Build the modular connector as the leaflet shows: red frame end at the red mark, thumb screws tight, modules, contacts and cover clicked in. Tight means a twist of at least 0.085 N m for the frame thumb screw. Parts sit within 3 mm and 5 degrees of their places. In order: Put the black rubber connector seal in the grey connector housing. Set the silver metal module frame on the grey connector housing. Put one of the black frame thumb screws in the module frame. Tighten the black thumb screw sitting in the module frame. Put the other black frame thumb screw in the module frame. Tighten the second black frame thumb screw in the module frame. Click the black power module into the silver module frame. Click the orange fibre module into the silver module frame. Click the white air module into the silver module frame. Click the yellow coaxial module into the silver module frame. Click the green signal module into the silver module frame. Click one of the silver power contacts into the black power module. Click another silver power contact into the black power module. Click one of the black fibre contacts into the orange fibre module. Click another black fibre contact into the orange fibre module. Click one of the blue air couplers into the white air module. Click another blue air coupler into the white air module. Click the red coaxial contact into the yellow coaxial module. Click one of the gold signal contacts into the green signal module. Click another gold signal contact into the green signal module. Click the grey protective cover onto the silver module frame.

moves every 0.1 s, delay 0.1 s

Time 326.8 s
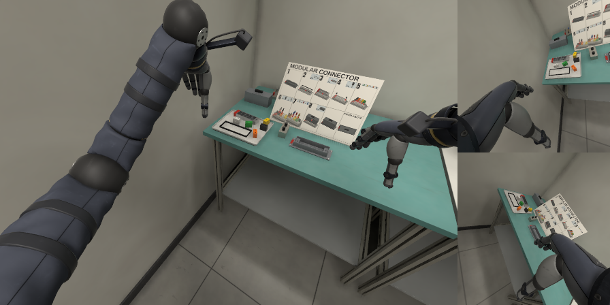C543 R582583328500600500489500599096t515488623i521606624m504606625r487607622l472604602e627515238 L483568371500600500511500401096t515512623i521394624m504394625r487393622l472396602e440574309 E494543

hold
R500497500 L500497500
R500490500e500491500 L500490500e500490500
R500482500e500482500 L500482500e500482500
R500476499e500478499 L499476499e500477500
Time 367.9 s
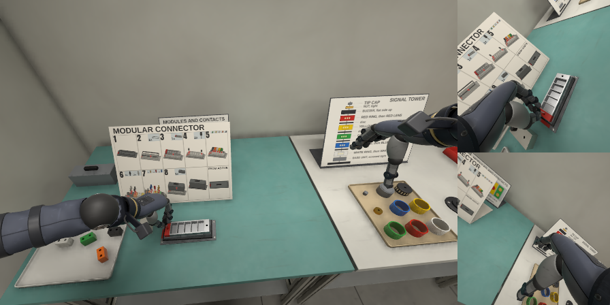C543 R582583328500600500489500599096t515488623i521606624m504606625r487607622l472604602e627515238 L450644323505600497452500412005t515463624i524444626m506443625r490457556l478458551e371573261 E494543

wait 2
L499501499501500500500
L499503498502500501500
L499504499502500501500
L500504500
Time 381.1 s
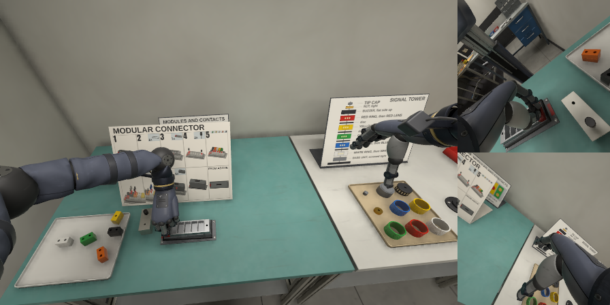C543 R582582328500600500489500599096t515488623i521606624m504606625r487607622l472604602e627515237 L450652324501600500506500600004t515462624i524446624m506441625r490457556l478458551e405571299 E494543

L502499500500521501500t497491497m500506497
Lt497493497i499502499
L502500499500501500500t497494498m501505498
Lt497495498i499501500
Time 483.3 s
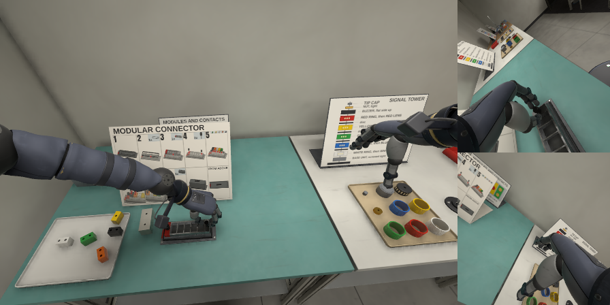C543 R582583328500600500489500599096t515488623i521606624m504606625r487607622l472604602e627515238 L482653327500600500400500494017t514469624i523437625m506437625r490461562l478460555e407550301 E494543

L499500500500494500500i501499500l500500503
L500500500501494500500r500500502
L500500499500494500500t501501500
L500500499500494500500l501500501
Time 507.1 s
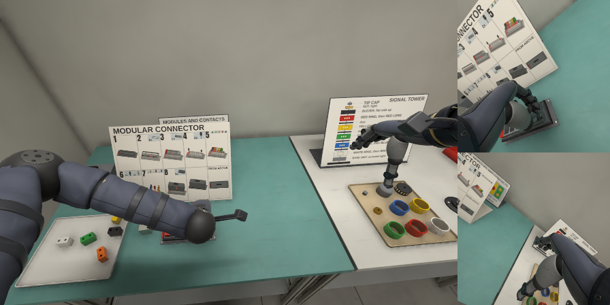C543 R582583328500600500489500599096t515488623i521606624m504606625r487607622l472604602e627515238 L482653326500600500502500400004t518462623i522444624m506444624r490460562l479461555e410564303 E494543

L499499502500551499500t498473488i498513495m499511495r500500497l500500498e465485483
L499500501500551499500t497477490i497509496m498509495l500499498
L500500501500551500500t496482493i497507497m498507496r500499498l500499498
L499500502500542500500t496486495i498506498m500506498
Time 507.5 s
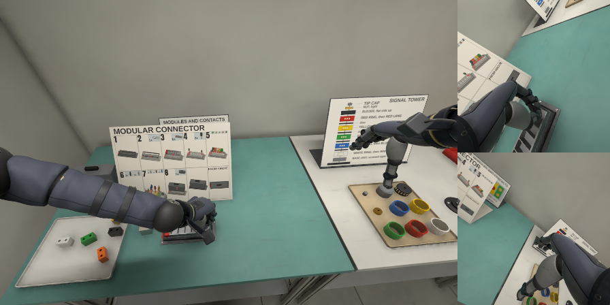C543 R582583328500600500489500599096t515488623i521606624m504606625r487607622l472604602e627515238 L482654326500600500433500426004t518462623i524444625m506443624r491460558l479460553e403554299 E494543

L499499503500526499500t496488496r499499498l500499499
L499499503500514499500t497486495r499499499
L499500502500510500500l500499499
L499500502500510500500t496487495i499506498m499505497r500498499l500499499
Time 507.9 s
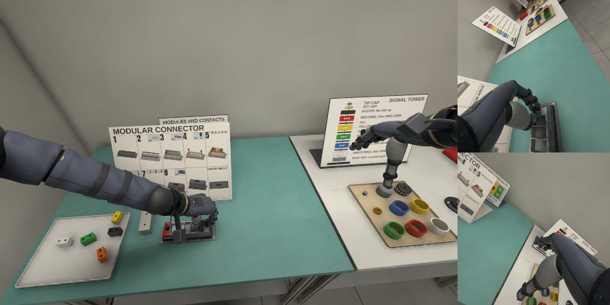C543 R582583328500600500489500599096t515488623i521606624m504606625r487607622l472604602e627515238 L482653326500600500411500455005t517463624i523444625m506443625r490459557l479459551e408546301 E494543

L499500502500510500500t496488495i499506498
L499500502500509500500t496489496i499505498
L500499503500509500500t497487495i499506497m500506497
L500499503500510500500t497484494i499508497m500507497e507497502
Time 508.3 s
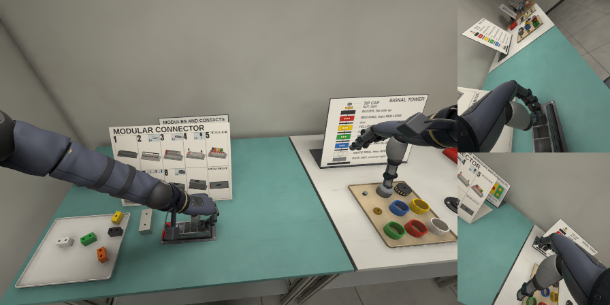C543 R582583328500600500489500599096t515488623i521606624m504606625r487607622l472604602e627515238 L481653326501600500405501469005t516463623i523444625m506443624r490457556l478458551e412543303 E494543

L499500503500510501500t498482493m500508496
L499499503500517501500t498480492i498508497m500509496
L501499503500532500500i498509496m500510495e507506504
L501499502500545499500t497482493e505518505
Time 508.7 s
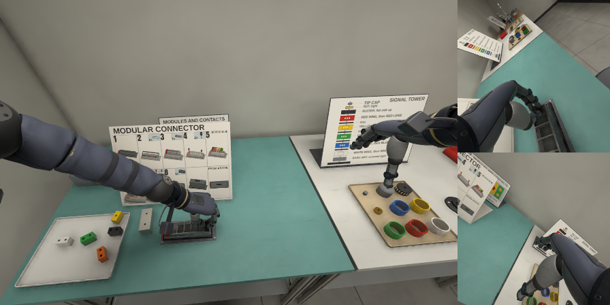C543 R582583328500600500489500599096t515488623i521606624m504606625r487607622l472604602e627515238 L481653326500600500400500491004t516462623i524444625m506443624r490457556l478458551e415544304 E494543

L501499502500550500500t497483493i498508497m500509496e506528506
L501499502501551500500t497484494i498507498e507537506
Re500501500 L501500502501551501500m500508497e515537507
L501500501500551501500t496486495m499507497e524534507
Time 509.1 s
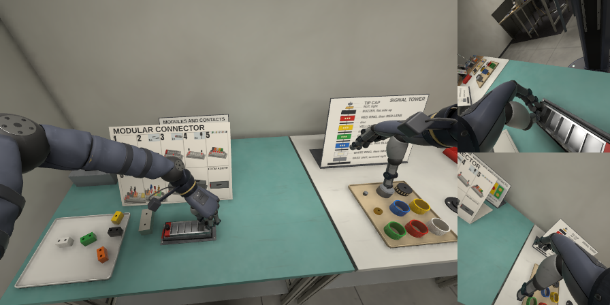C543 R582583328500600500489500599096t515488623i521606624m504606625r487607622l472604602e627514237 L482653326501600500420500561004t516462624i524444625m506443625r490457556l478458551e418557306 E494543

L501500501500552501500t495488495i498507497m500506497e528534506
L500500501500551500500t494489496i498507498e532527506
L500500501500551500500t493491496i499507497m501504498
L499500500500549501500t494491497
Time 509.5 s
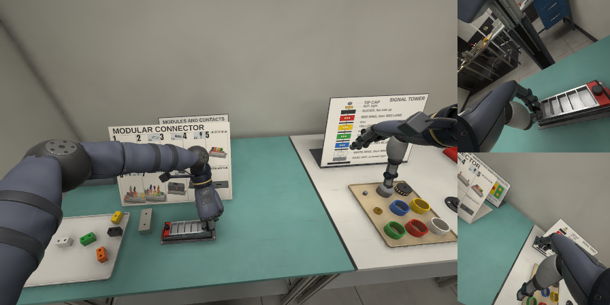C543 R582583328500600500489500599096t515488623i521606624m504606625r487607622l472604602e627514237 L482653327501600500484500599004t516462624i524441626m506444624r490457556l478458551e431567309 E494543

L498500500500543501500t498493497i498508497m500502499
L498499501500533501500t502492498i498510497
L497499501501517501500m500499501
Lt502492498
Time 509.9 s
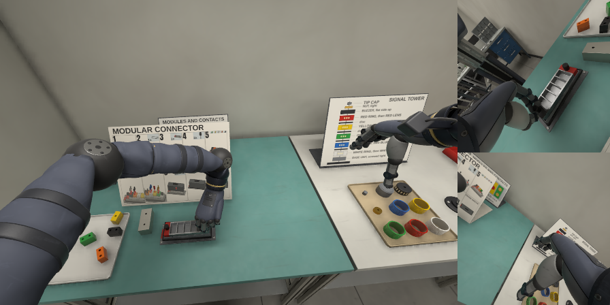C543 R582583328500600500489500599096t515488623i521606624m504606625r487607622l472604602e626514238 L482653327500600500539500592003t512462623i525441626m506447623r490457556l478458551e440567310 E494543

Lt502493498i498507498m500498501
Lt502495499i498506498m501496502
L497500501500500500500t502496499i498505498
Lt502505502i500495502m500501497
Lt501522503i498478503m499511481r500501502l500500501
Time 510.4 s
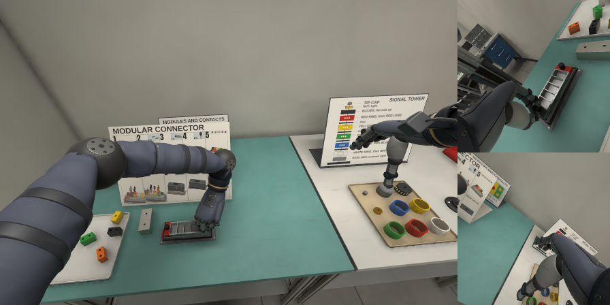C543 R582583328500600500489500599096t515488623i521606624m504606625r487607622l472604602e626514238 L482653327501600500541500591004t512463624i524441626m506447624r490457556l478458551e440566310 E494543

Lt501538502i496465501m499512464r500501504l501501503
Lt502541498i494465497m500506460r500502508l501503504
Lt502528496m501501474r500501504l501502507
Li497473496r500500502
